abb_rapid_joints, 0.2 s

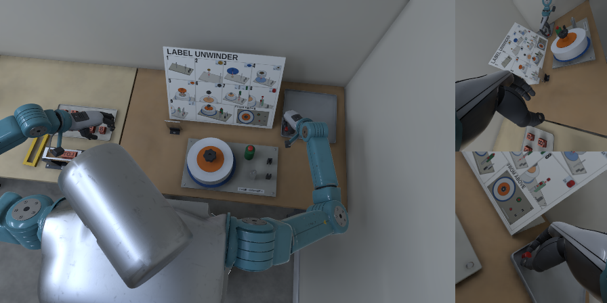R joints 24 50 -23 85 61 -52 -14, 510 -383 21, 0 0 -100, 93 37 0, 5, tips 15 32 125, 16 61 126, 7 43 74. L joints 68 86 -68 136 83 -51 3, 356 257 203, 0 0 -100, -67 75 0, 43, tips 15 -18 124, 21 -76 126, 4 -75 126. Torso joints 372. Base. Camera 34 -185 1077, 32 3 -95, 10 -100 0
T_ROB_R: MoveAbsJ [24.3,49.9,-23.0,84.9,61.3,-52.5,-14.5], vmax, fine, tool0;
T_ROB_R: g_MoveTo 5.0;
T_ROB_R: Set_thumb [15.2,32.2,125.1];
T_ROB_R: Set_index [15.6,61.1,126.1];
T_ROB_R: Set_middle [6.5,43.4,74.2];
T_ROB_L: MoveAbsJ [68.1,85.8,-68.3,136.3,83.4,-51.2,2.6], vmax, fine, tool0;
T_ROB_L: g_MoveTo 42.8;
T_ROB_L: Set_thumb [14.8,-17.8,124.4];
T_ROB_L: Set_index [21.2,-75.8,125.5];
T_ROB_L: Set_middle [3.8,-75.4,125.9];
Set_torso [372.3];
Set_base [0.0,0.0,0.0];

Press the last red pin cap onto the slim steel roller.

T_ROB_R: g_MoveTo 0.0;
T_ROB_R: Set_thumb [17.2,56.2,115.1];
T_ROB_R: Set_index [19.6,38.1,116.1];
T_ROB_R: Set_middle [6.5,43.4,71.5];
T_ROB_L: g_MoveTo 42.3;
T_ROB_L: Set_thumb [14.9,-17.8,124.4];
T_ROB_L: Set_index [21.0,-75.3,125.5];
T_ROB_L: Set_middle [3.8,-75.5,125.8];
Set_base [0.1,-0.1,0.0];
